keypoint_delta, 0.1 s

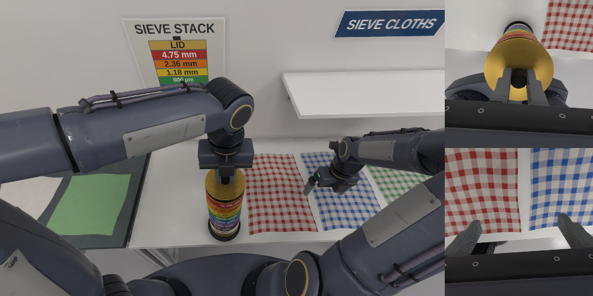R 346 618 322, 0 100 0, 100 0 3, 110. L 7 423 258, 0 100 0, 100 0 3, 21. Base. Head -6 50. Camera 750, 0 77 64, 100 0 0

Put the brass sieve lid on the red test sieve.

L500504500488500499511500500
